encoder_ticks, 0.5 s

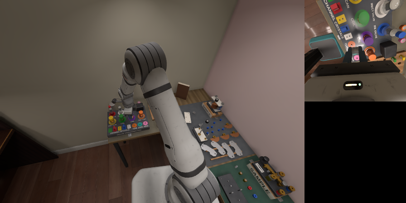R joints -27 39 108 0 34 -56, 521 231 843, 0 0 -100, 99 -12 0, 19. Torso joints 496. Base. Camera 3 141 1528, 68 -8 -73, -11 -99 0
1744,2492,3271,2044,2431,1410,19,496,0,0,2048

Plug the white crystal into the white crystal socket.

1699,2540,3289,2046,2364,1296,0,496,0,0,2048
